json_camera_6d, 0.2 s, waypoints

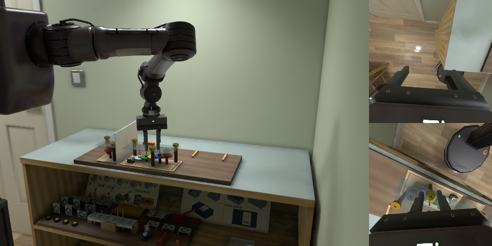R -123 91 1194, 0 97 25, -98 5 -20, 33. L -799 -170 1461, 0 97 25, 95 8 -31, 110. Base. Camera 497, 0 -97 -25
{"right": {"position": [-0.123, 0.091, 1.194], "rotation": [0.210, 0.248, -0.946, -0.978, 0.055, -0.203], "gripper": 0.033}, "left": {"position": [-0.799, -0.170, 1.461], "rotation": [0.317, -0.240, 0.918, 0.949, 0.080, -0.306], "gripper": 0.110}, "base": [0.000, 0.000, 0.000]}

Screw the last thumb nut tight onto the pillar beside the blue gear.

{"right": {"position": [-0.123, 0.091, 1.194], "rotation": [0.193, 0.248, -0.949, -0.981, 0.050, -0.186], "gripper": 0.026}, "left": {"position": [-0.798, -0.170, 1.461], "rotation": [0.316, -0.241, 0.917, 0.949, 0.080, -0.306], "gripper": 0.110}, "base": [0.000, 0.000, 0.000]}
